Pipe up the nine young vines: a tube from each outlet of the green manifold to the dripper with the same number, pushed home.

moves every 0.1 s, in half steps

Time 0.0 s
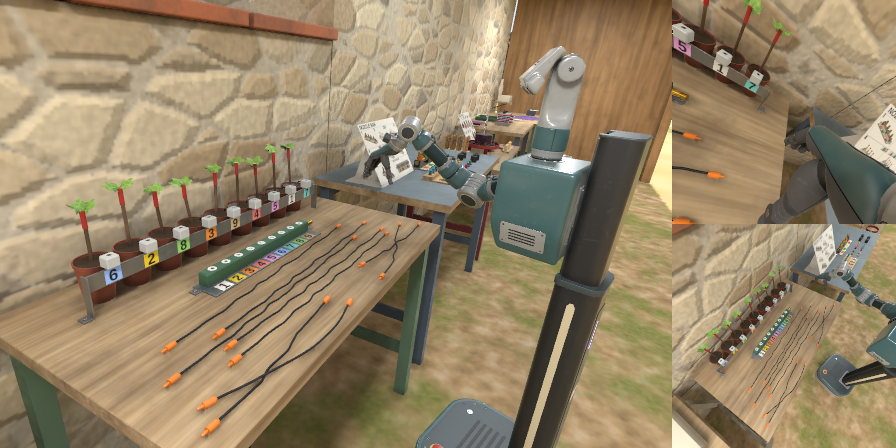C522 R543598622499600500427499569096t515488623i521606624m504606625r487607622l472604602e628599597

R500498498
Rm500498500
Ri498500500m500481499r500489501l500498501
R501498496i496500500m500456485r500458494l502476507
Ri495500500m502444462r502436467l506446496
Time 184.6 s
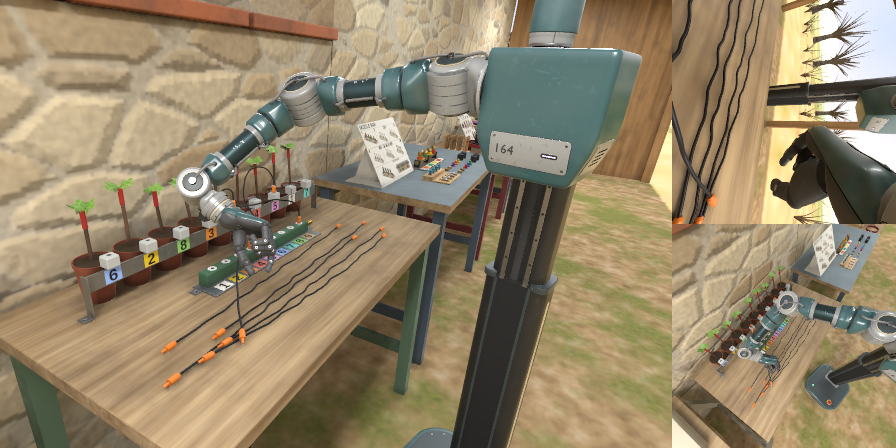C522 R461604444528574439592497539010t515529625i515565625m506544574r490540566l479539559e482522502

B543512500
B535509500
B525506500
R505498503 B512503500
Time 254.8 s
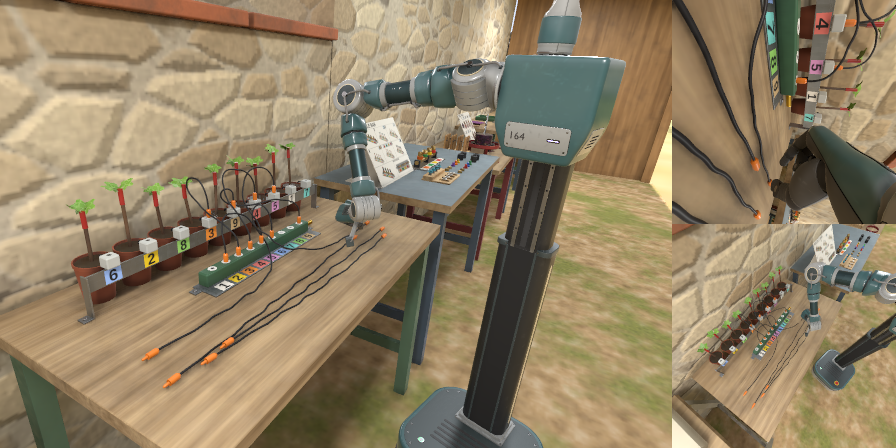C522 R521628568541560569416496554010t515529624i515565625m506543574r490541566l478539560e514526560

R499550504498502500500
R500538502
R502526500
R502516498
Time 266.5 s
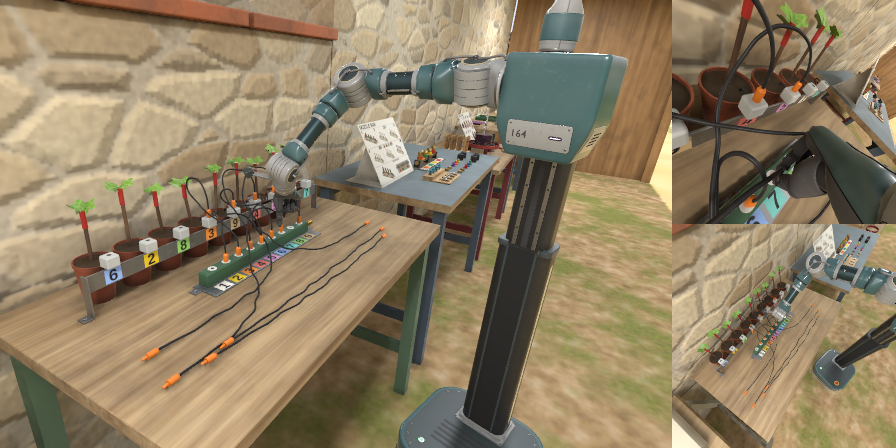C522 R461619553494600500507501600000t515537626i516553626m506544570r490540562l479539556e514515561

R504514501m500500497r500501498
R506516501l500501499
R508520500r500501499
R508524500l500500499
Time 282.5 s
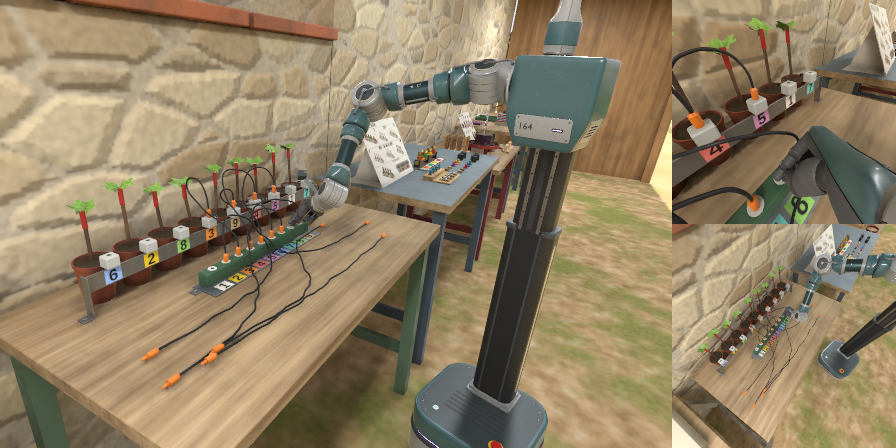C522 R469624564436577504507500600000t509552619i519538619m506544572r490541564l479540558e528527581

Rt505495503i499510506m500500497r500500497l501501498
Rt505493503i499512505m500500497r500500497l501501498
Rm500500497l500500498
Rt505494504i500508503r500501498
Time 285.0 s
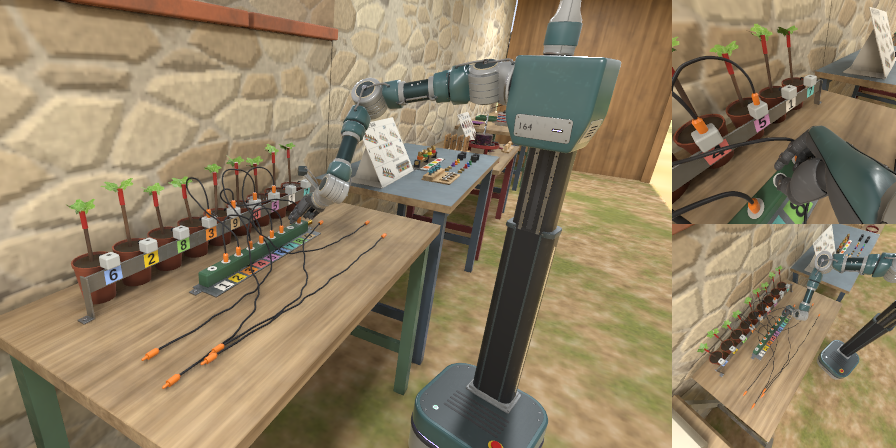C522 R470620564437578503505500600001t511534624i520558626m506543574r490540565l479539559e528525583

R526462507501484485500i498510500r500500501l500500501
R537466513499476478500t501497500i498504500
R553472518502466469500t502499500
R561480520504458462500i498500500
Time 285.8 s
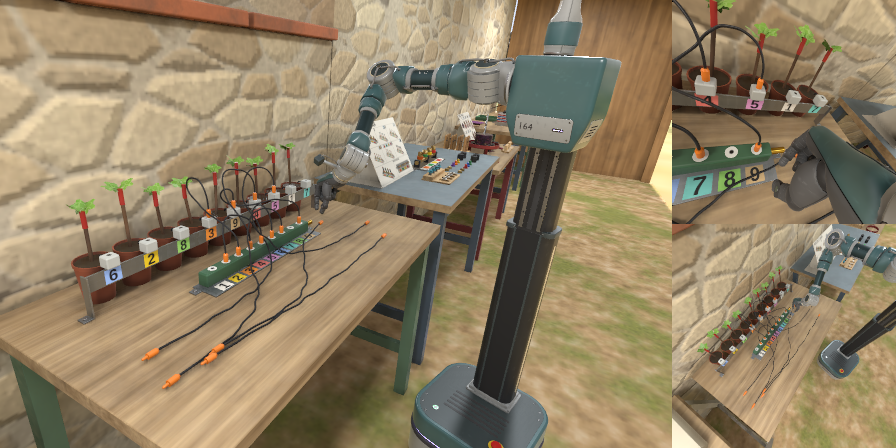C522 R492613571483598492454500589010t514529624i516564625m506543574r490540566l479539560e541511606

R538496533522452461500t502500501i499501500
R525500540525452464500t501500500
R510502547530454467500
R501504553533454471500
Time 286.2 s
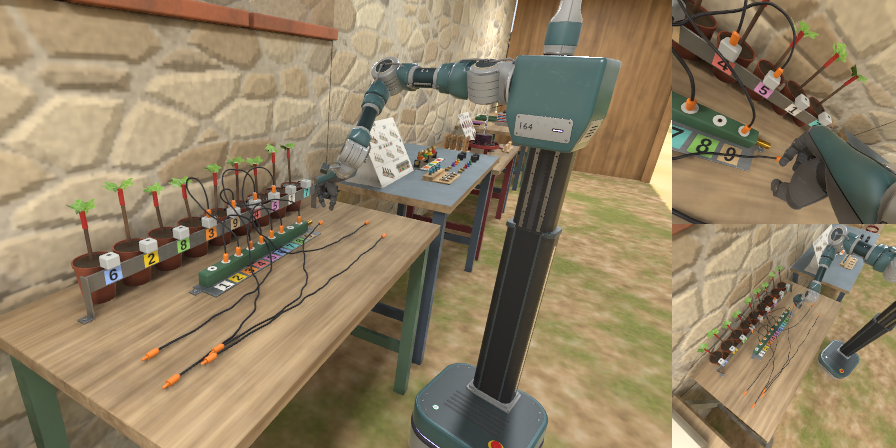C522 R497613581509599510427499568010t515529624i515565625m506543575r490540566l479539560e545509610

R497506554535454474500
R497506554536454478500
R499506545533458483500
R500506539530466488500
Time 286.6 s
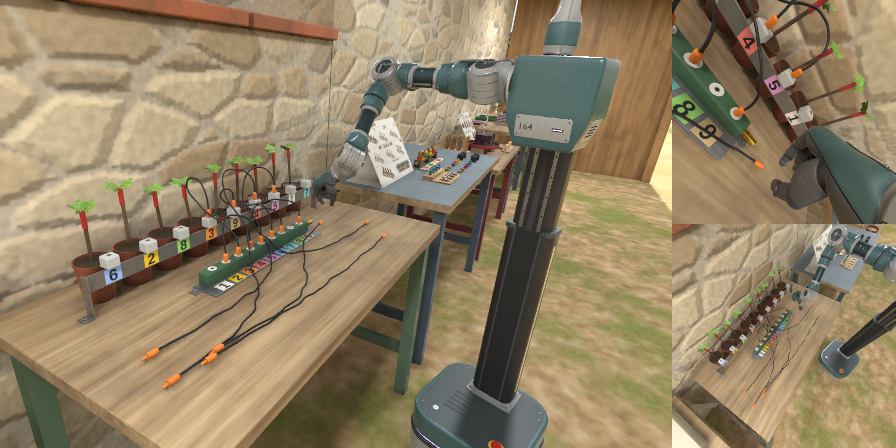C522 R496614592515591538409498542010t515529624i515565625m506543575r490540566l479539560e545509610

R502504528523476491500
R502502518515484495500
R502500508
hold
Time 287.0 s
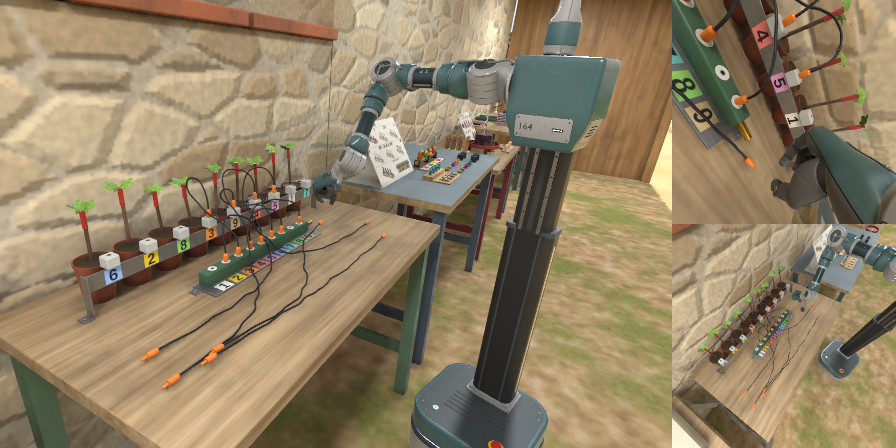C522 R496615596514587548406497533010t515529624i515565625m506543575r490540566l479539560e544509610

hold
R498510502506500499500
R495526505512500498500
R487548507517502494500
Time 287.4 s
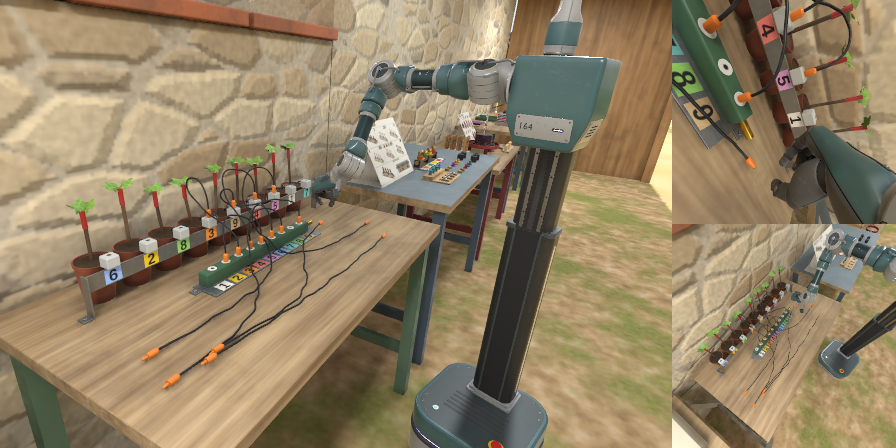C522 R495618597516584552406497533010t515529624i515565625m506543575r490540566l479539560e542511607

R482564510523502493500
R484570510523502493500e452556424
R487564507517502494500
R492548502510500498500
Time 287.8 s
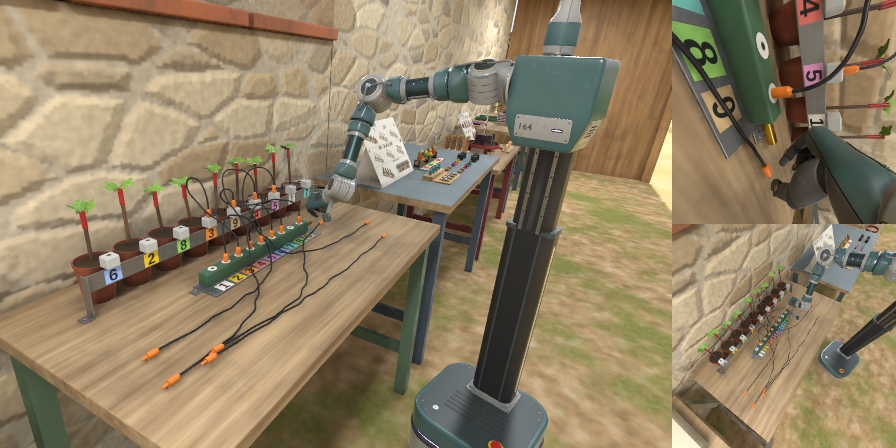C522 R492631599520576562406497534010t515529624i515565625m506543575r490540566l479539560e533522594

R500536502504500499500
R504524501
R504516501
hold
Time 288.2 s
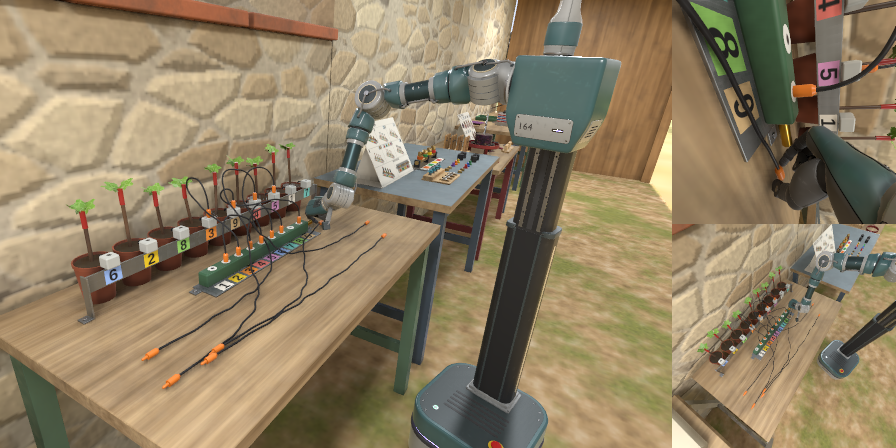C522 R491637599520574564406496534010t513529624i515565625m506543575r490540566l479539560e531527589

R502502502t502500500
hold
Rt503500500
Rt503503500i500498500
Rt502505500i500496500
hold
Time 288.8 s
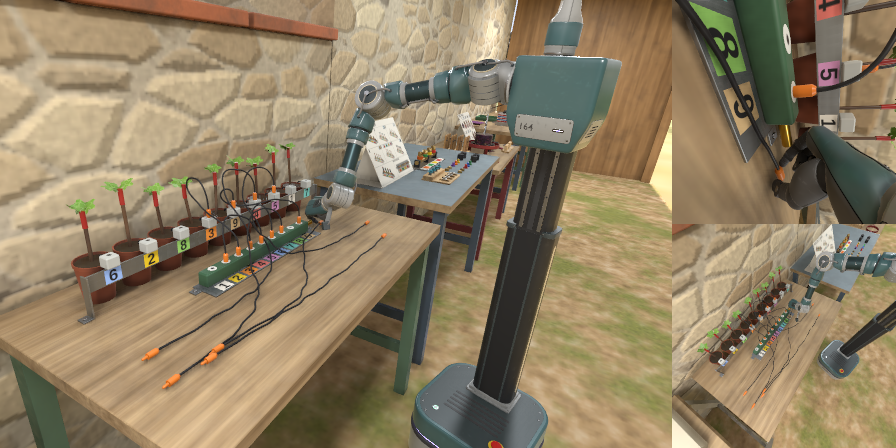C522 R491637599520574564406496534009t513529624i515564625m506543574r490540566l479539560e531527589

Rt502505500i501495500
Rt502505500i501494500
Rt502505500
Rt502505500i501493500
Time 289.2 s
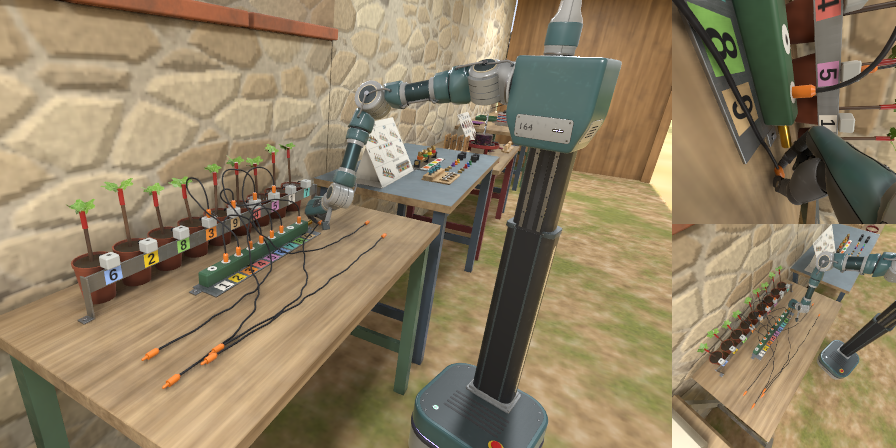C522 R491637599520574564406496534002t514535625i515561626m506543574r490540566l479539560e531527589

Rt501505500i501492499
Rt501504499i501493498
Rt502510496i502487495m500500497r500500498l500501498
Rt503516494i504480492r500500497l501500497
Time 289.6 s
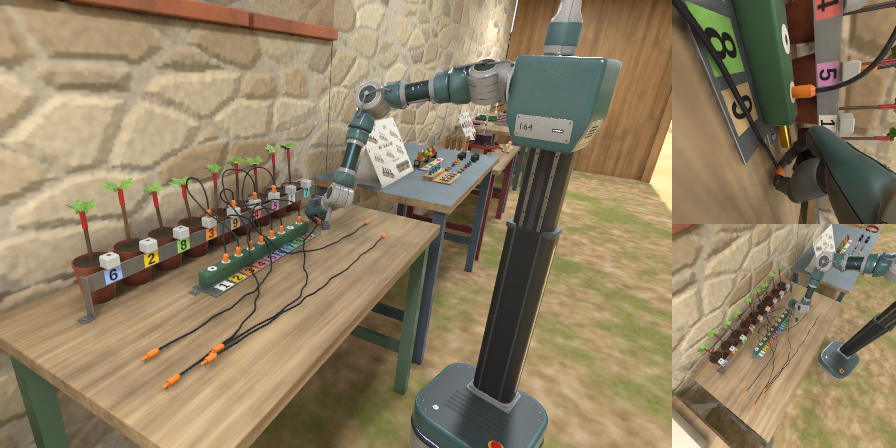C522 R491637599520574564406496534000t514537624i515560626m506544573r490540565l478539559e531527589

Rt503517493i504479491m500500497
Ri504479492m500500497r500500497l501501497
Rm500500497r500500497l501500497
Rm500500497
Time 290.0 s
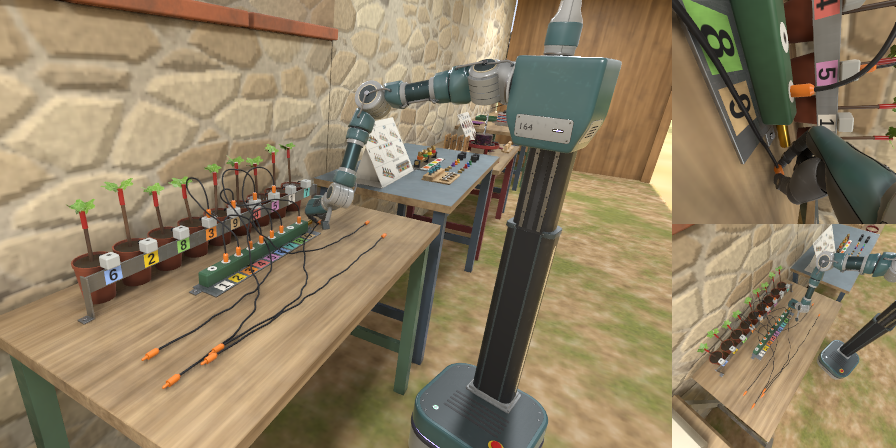C522 R491636600520574564406495534000t514538623i517559626m506544569r490540561l479540555e531527589

R507498496m500500497r500500497l500500498
R507490496
R505474495496502499500t503515495m500500497r500501497l500500498
R503456495492504502500t503513496i500482493m500500497l500501498
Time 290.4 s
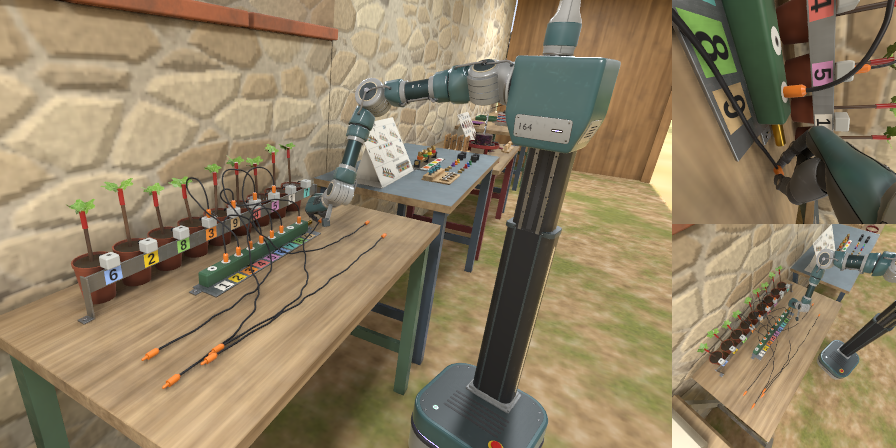C522 R491633599521575563406497535000t514537624i519558626m506544566r490540558l479540553e532525591

R505446487485510507500t503508498i499488496m500500497r500501498
R508444480478516511500t503508498i499491497m500501498
R510450469466524515500m500501498r499501499l500501499
R513454463459530519500
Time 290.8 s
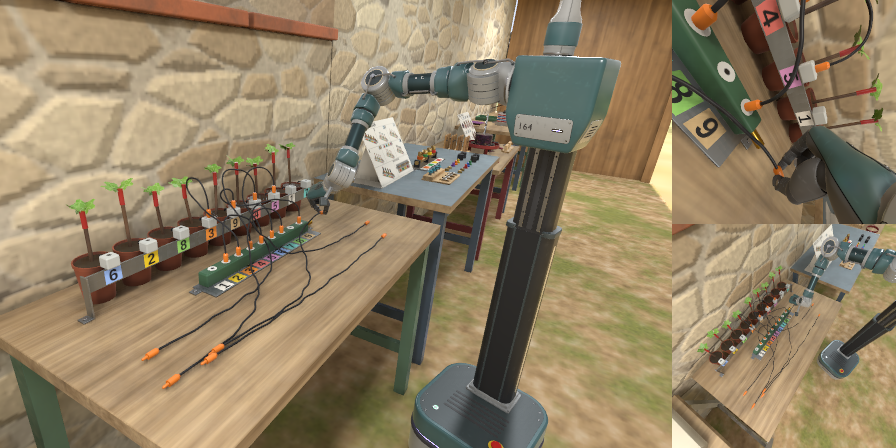C522 R493623593521587544412497548001t515535624i516558626m507545563r490541557l478541551e537516600

R514458458454534524500r500502499
R514458458455536528500
R516460458456538532500
R518462457458538535500
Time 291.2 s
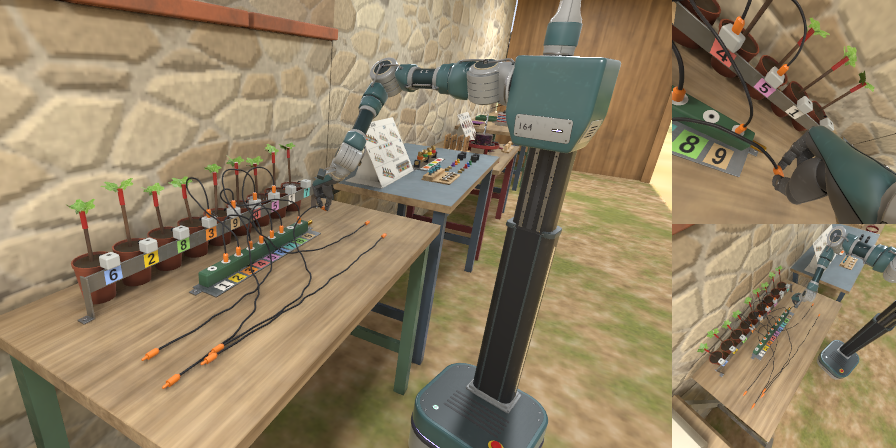C522 R495615583508599509428499570001t515535624i516558626m507545563r490543556l478541551e544510609

R513468456463538538500
R507474458467538539500
R494486460470540541500
R482498465474542542500
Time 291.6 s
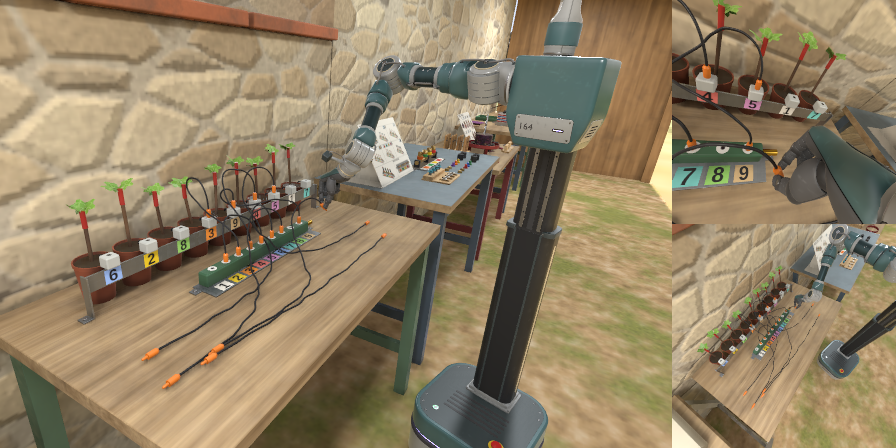C522 R494611574478597488451500587001t515535624i516558626m507545563r490543556l478541551e546508612

R471510467478544543500
R461518469483548544500
R457522470487548544500
R457524470491546543500e447546421
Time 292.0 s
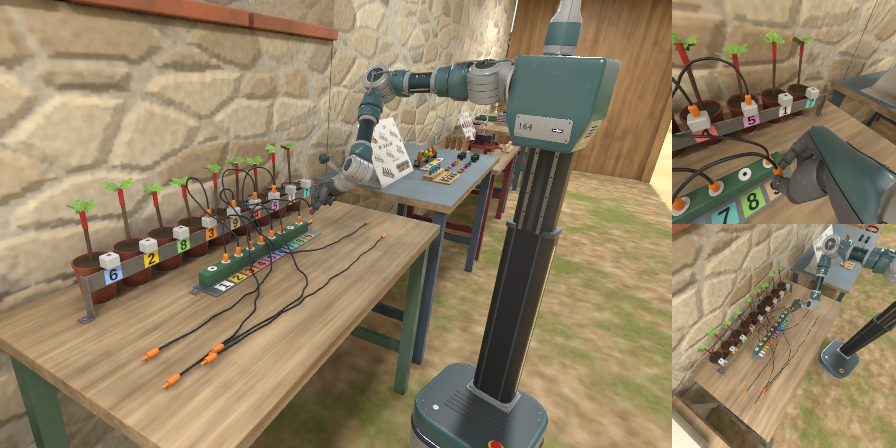C522 R485613569450586489478500597001t515535624i516558626m507545563r490543556l478541551e537515601

R459520472494542540500
R466516474497536535500
R478512484501526524500t500509497
R488508490501518516500
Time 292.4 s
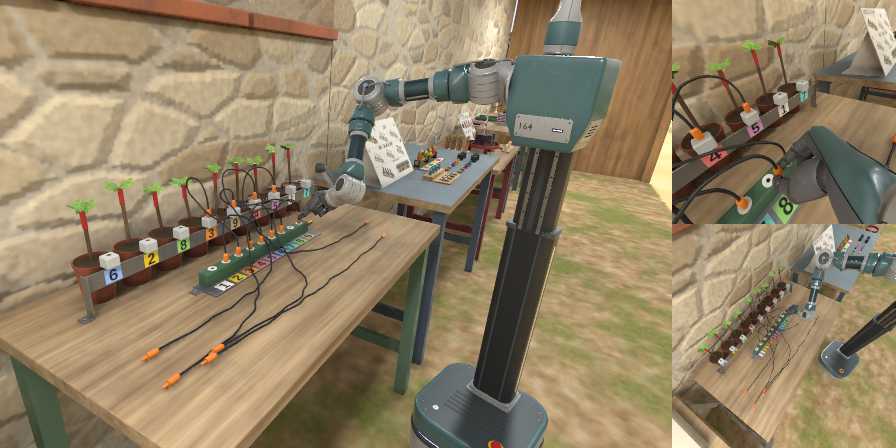C522 R476617564428570503504500600001t515535624i516558626m507545563r490543556l478541551e530524587

R495502497
hold
R502498500500500502500
hold
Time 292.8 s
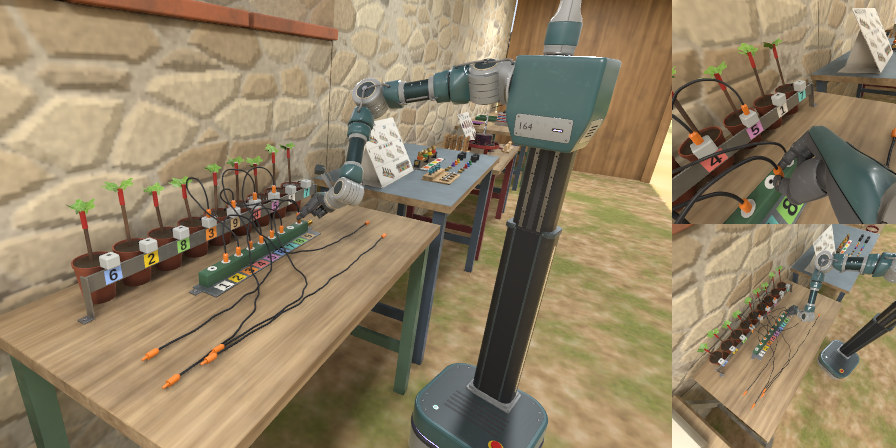C522 R476617563427568505507500600001t514535624i516558626m507545563r490543556l478541551e529525584

hold
R486506501
R472514502498500502500
R469514500
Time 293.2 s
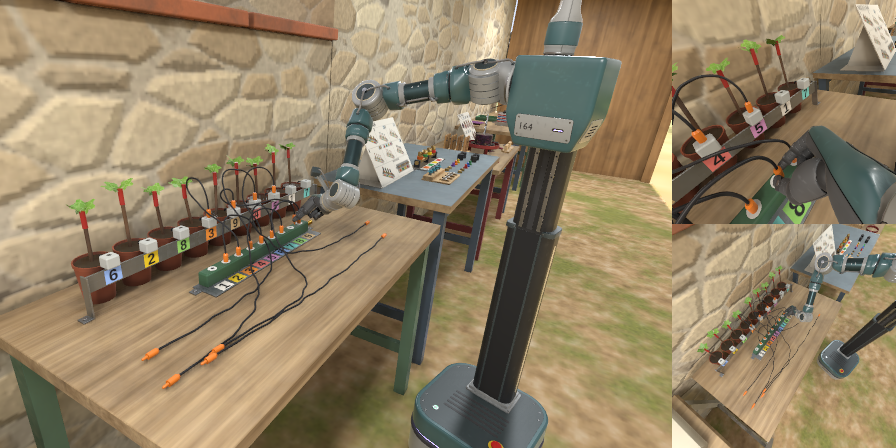C522 R473619564426567505507500600001t514535624i516558626m507545563r490543556l478541551e529527583

R480510500500500502500
R492506500
R500506502
R504506501
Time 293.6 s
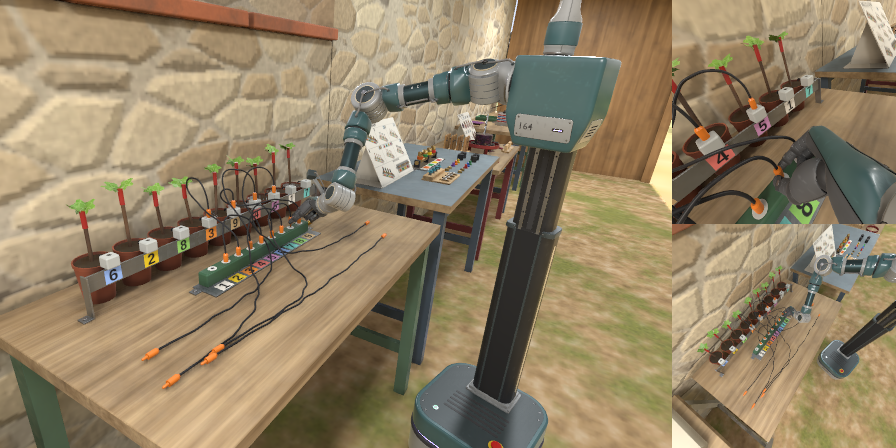C522 R469621564426567505507500600001t514535624i516558626m507545563r490543556l478541551e528528581

R504508501
R502506500
R502504500
hold
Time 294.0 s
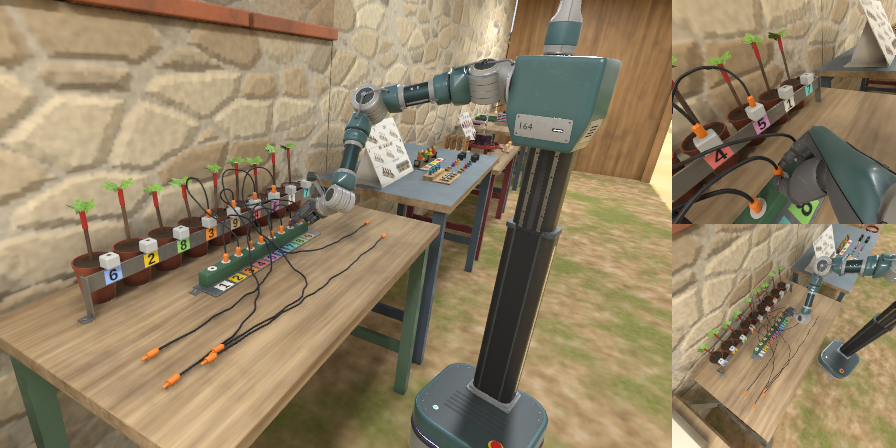C522 R469622564426567505507500600001t514535624i516558626m507545563r490543556l478541551e528529580

R504502499
Rt502511497i502489496
Rt502513496i502487495
Rt502515495i503486495
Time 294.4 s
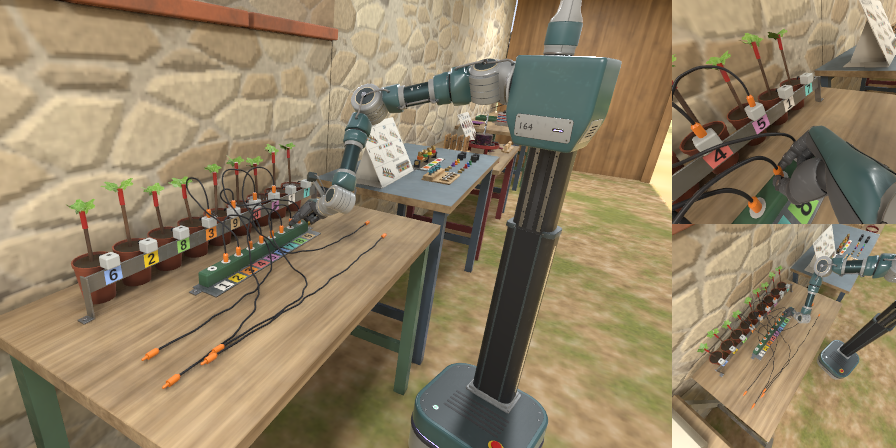C522 R470623564426567505507500600001t514535624i516558626m507545563r490543556l478541551e528529580

Rt502519493i503482493
Rt503528488i505473488
R504500499t504530487i505471486
R504504499
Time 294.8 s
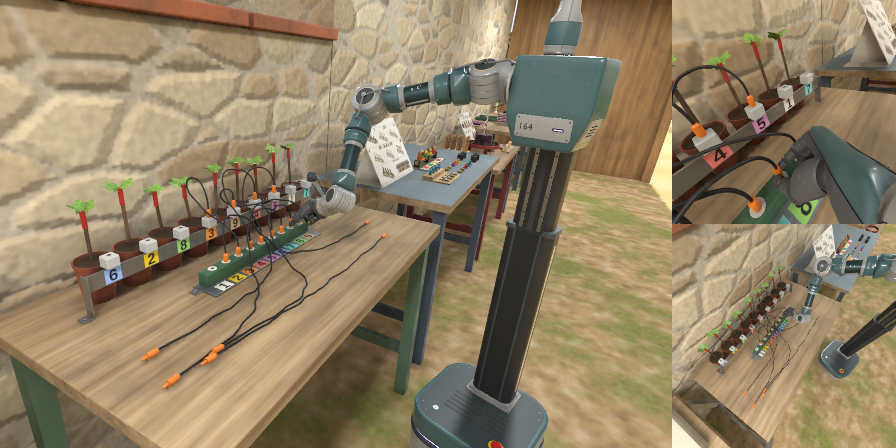C522 R470623564426567505507500600000t514537624i516557626m507545563r490543556l478541551e528529580

R506508499
R506510501
R506512501
hold
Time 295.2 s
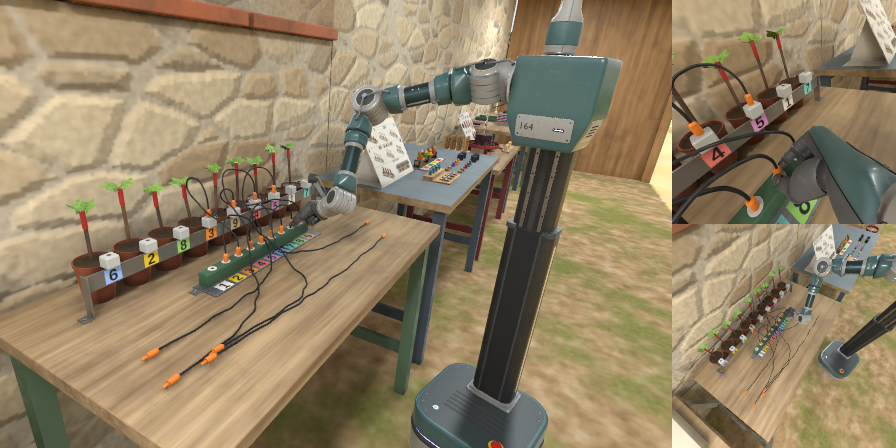C522 R470624564425566506507500600000t516537624i516557626m507545563r490543556l478541551e528530579

hold
R502502500
R500496498
hold
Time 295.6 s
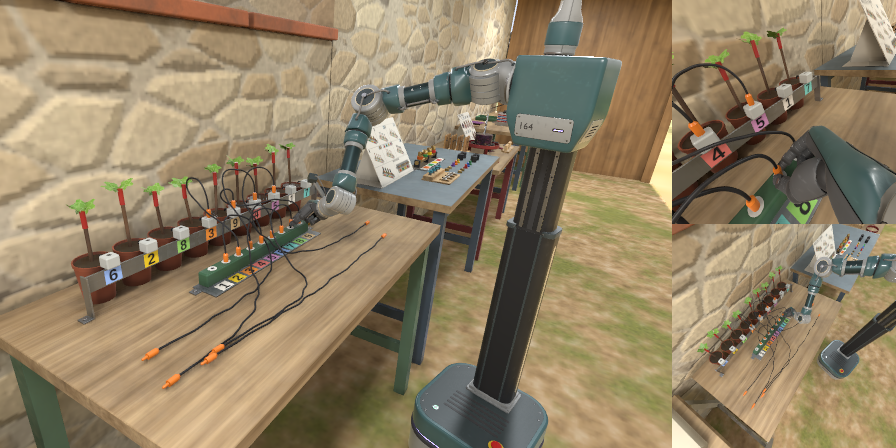C522 R470623564426567505507500600000t515537624i516557626m507545563r490543556l478541551e528530579

hold
hold
hold
R502498500t502522491i504478490
R502496500500500498500t501508498i501492498
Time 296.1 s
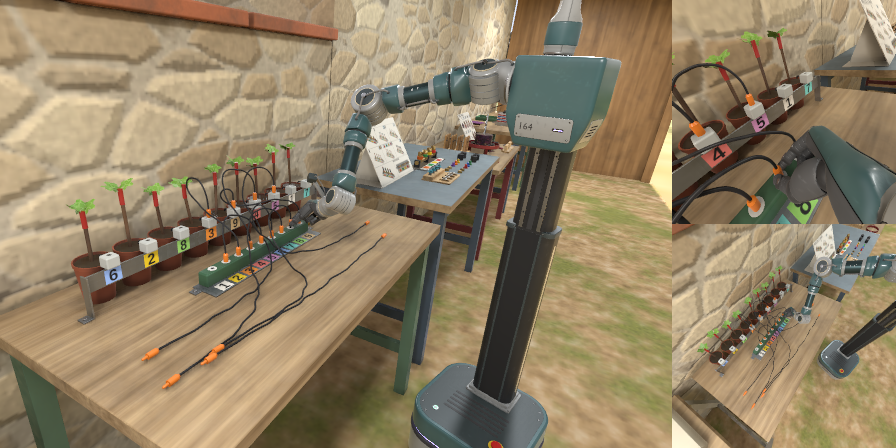C522 R470623564426567505507500600000t515537624i516557626m507545563r490543556l478541551e528530579

R502494500499500494500t500499500i500501500
R500492500498500490500t500499500i500501500
R498486500498500472500t500498500i500501500
R495478503498500451500t501498500i500501500
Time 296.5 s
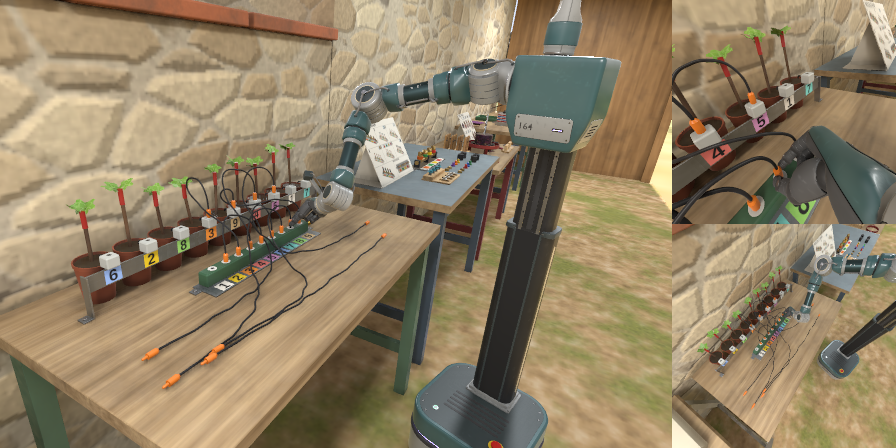C522 R470622564433574505507500600003t514534624i516560626m507545563r490543556l478541551e528527581

R489474504496500431500t501495499i500505499m500500502r500499501l500499501
R487474505494500422500t501495500i499505499r500498504l501498503
R486480503493500426500m500499507r500499503l500498505
R490488500495498438500m500499504r500498507
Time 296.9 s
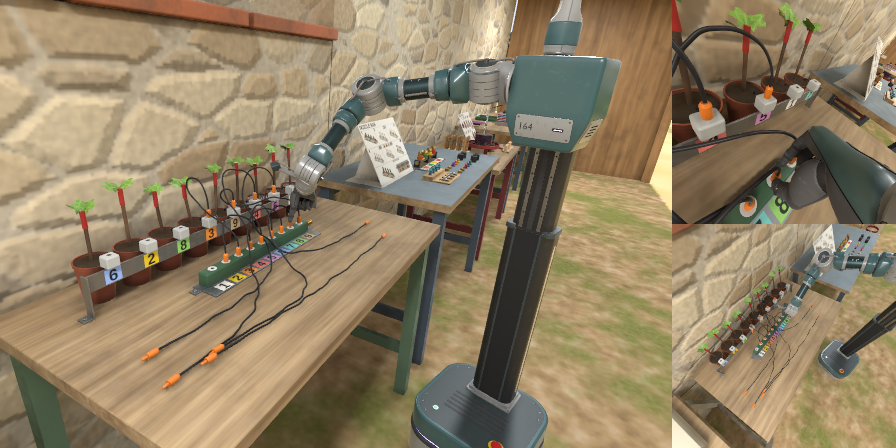C522 R469619564472596502508500600009t515530624i515564625m507545564r490541558l479540553e527522582

R496492499496498462500m500499507r500499505l500500502
Rm500500505r499500504l501500502
Rm500500505r500500502
R505498503502500500500t500501500r500500502l500500502
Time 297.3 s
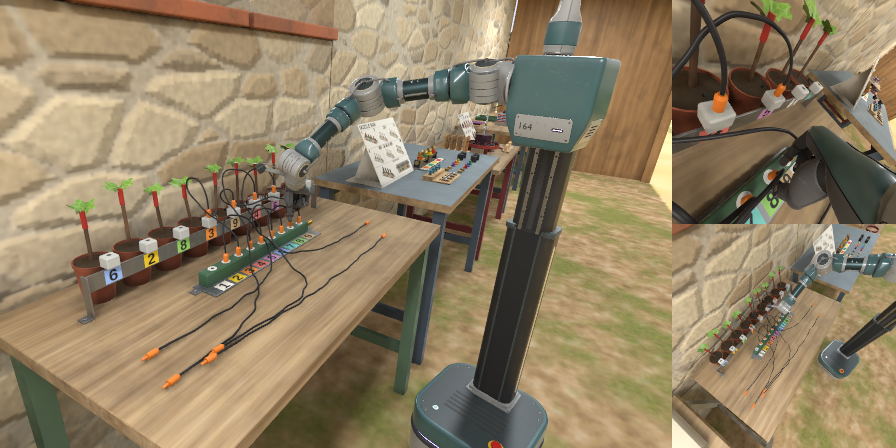C522 R468618564494600499507501600010t515529624i515565625m507543573r490541564l479539557e526523579

Ri500499500l500500502
hold
Rt500503500i500497500l500500502
R502500500t500505500i500495500
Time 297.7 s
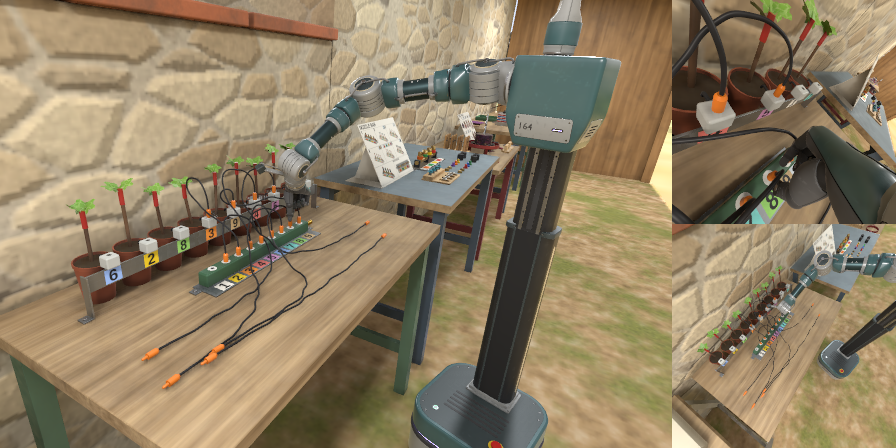C522 R468618564495600500507500600009t515530624i515564625m507543574r490540566l479539559e526523578

R502500498t500505500
Rt500505500i501495500
R502498498t500505500i501495500
Rt500505500i501495500
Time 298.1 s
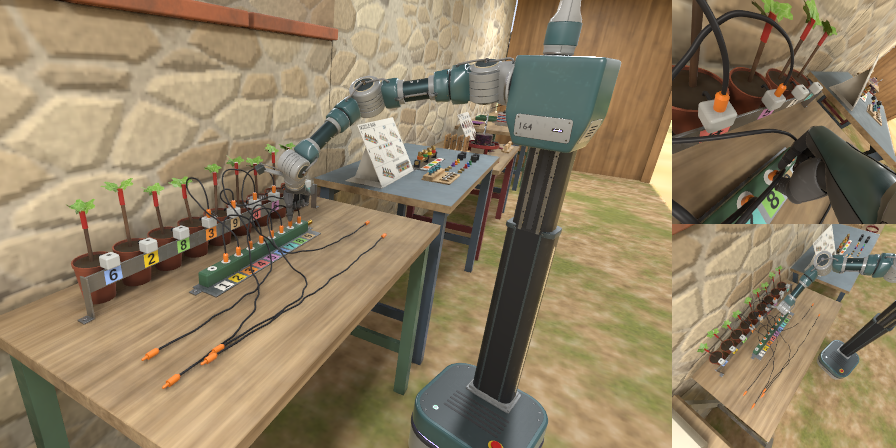C522 R468618564495600500507500600000t515536625i516558626m507543574r490540566l478539560e526523578

R502498500t500505500i500495500
R502500502t500505500i500495500
R502502502t500506499i501494499
R504510499t500508499i500497499
